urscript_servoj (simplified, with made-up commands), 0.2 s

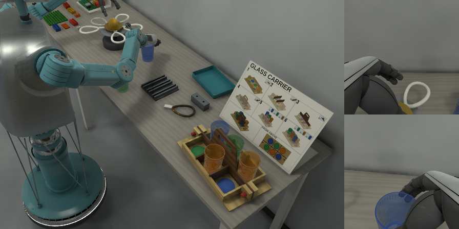R joints 64 -2 -54 62 18 -54 81, 674 79 95, 16 58 -80, 96 -27 0, 70, tips 15 5 125, 21 91 126, 4 90 125. L joints 47 52 -18 104 60 -68 59, 600 299 231, 22 -60 -77, -94 -34 0, 91, tips 15 6 124, 21 -99 126, 4 -100 125. Torso joints 260. Base. Camera -185 -1230 1086, 44 56 -70, 79 -61 1
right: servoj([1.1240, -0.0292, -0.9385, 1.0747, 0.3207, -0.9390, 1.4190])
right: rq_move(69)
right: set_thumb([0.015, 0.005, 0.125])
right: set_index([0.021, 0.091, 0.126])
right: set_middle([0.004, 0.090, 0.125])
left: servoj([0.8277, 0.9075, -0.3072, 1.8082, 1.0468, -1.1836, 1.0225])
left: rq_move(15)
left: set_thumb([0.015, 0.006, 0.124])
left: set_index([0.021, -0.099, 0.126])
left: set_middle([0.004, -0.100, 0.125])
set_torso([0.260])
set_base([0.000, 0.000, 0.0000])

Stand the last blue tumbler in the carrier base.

right: servoj([1.1354, -0.0256, -0.9308, 1.0984, 0.3288, -0.9685, 1.4163])
right: rq_move(109)
right: set_thumb([0.015, 0.016, 0.125])
right: set_index([0.021, 0.084, 0.126])
right: set_middle([0.004, 0.085, 0.125])
left: servoj([0.8267, 0.9083, -0.3066, 1.8097, 1.0470, -1.1835, 1.0233])
